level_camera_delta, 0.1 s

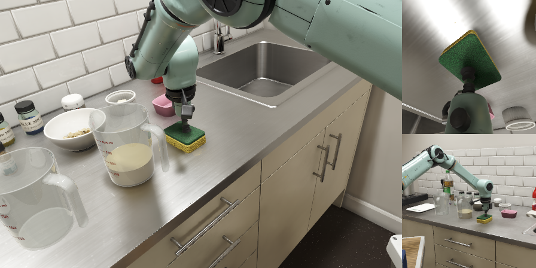R -68 418 649, 0 100 0, -91 0 -40, 40. Camera 443, -4 55 83, 100 7 0

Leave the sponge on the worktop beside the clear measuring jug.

R521501469500500500500
